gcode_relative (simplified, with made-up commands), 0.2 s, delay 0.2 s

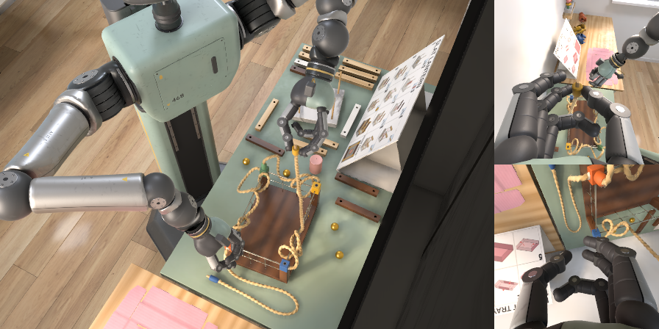R 532 -153 232, 35 30 -89, -43 90 13, 15, tips 0 -16 145, 23 19 147, 0 16 147, -23 -21 97. L 502 52 502, 46 -69 -56, -84 -55 -1, 11, tips 0 16 145, 23 -25 146, 0 -13 148, -23 22 97. Base. Camera 990 -337 1442, -46 25 -85, 56 83 -6

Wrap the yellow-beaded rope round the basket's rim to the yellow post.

T2 G91 G1 X-0.9 Y21.2 Z3.5 A-0.7 B2.0 C1.2 S0.0
